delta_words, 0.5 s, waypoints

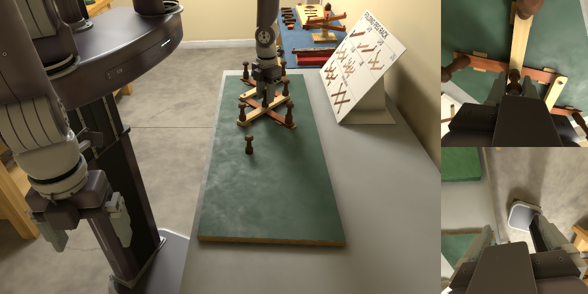R -229 405 302, 0 100 0, -100 0 -4, 94. L 123 550 977, 0 100 0, -63 0 77, 36. Base. Camera 633, -4 61 79, 100 7 0

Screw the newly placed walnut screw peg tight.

R right 0 tipaway 0 L away 1 tipaway 1 ccw 66 close 1 B500500500
